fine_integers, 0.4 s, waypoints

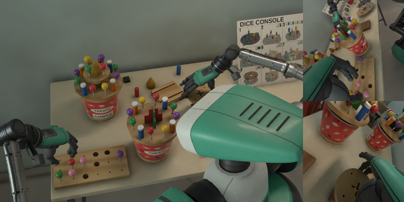R 461 -309 107, -1 0 -100, 50 86 0, 96, tips 8 -9 123, 26 136 105, 4 105 123, -14 103 120, -35 119 90. L 481 294 247, 0 0 -100, 1 100 0, 32, tips 15 -23 124, 24 -71 125, 6 -71 125, -10 -40 66, -22 -39 59. Base. Camera -137 486 1126, 51 -45 -73, -66 -75 0
46056,-30937,10743,-8144,-30249,-5,9600,770,-885,12303,2600,13610,10478,357,10509,12267,-1377,10328,12048,-3547,11869,9049,48063,29446,24659,114,31403,-13,3246,1482,-2315,12394,2372,-7060,12512,632,-7061,12514,-982,-4003,6581,-2161,-3926,5949,0,0,0

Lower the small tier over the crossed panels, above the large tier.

46081,-30614,20613,-8136,-30193,136,9600,499,681,12635,2580,13540,10540,360,9904,12320,-1311,9460,12170,-3529,11803,9115,48076,29445,24642,114,31403,-13,3217,1495,-2305,12396,2369,-6980,12509,630,-7033,12512,-983,-4005,6532,-2138,-3930,5921,-7,0,-1
